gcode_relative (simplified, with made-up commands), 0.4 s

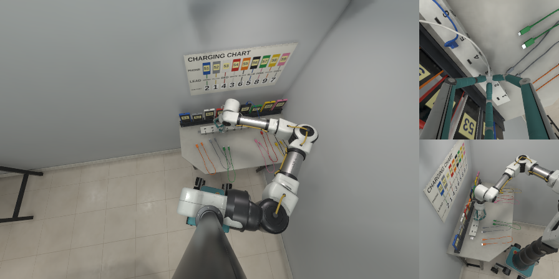R 522 34 73, 3 17 -98, -75 66 9, 13, tips 0 -14 199, 13 7 199, -8 5 198. Base. Camera 38 5 1080, 35 7 -93, 20 -98 0

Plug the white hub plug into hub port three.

G91 G1 X-19.7 Y-7.3 Z-0.8 A-0.2 B0.2 C-1.7 S0.0
